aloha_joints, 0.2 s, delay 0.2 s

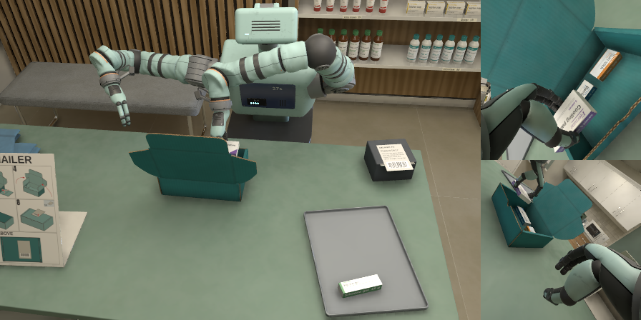R joints -33 69 80 123 140 -83 5, 357 -434 131, 22 13 -97, 84 48 25, 35, tips 13 15 104, 18 63 105, 4 63 105. L joints 152 24 -97 95 132 -95 121, 438 -104 117, -13 18 -97, -99 3 13, 44, tips 12 -10 104, 18 -67 106, 3 -68 105. Torso joints 114. Base. Camera 1428 128 967, -73 -14 -67, -15 99 -4
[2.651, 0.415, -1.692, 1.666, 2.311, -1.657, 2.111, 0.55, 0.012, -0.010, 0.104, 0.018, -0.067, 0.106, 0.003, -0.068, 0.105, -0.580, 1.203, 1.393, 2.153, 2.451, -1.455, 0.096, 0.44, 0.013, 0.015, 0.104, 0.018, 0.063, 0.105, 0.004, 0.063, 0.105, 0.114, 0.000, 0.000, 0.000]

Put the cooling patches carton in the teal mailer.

[2.619, 0.388, -1.715, 1.691, 2.253, -1.613, 2.150, 0.37, 0.014, -0.027, 0.102, 0.017, -0.057, 0.104, 0.003, -0.062, 0.104, -0.579, 1.203, 1.391, 2.150, 2.451, -1.455, 0.093, 0.44, 0.013, 0.015, 0.104, 0.018, 0.063, 0.105, 0.004, 0.064, 0.105, 0.114, 0.000, 0.000, 0.000]
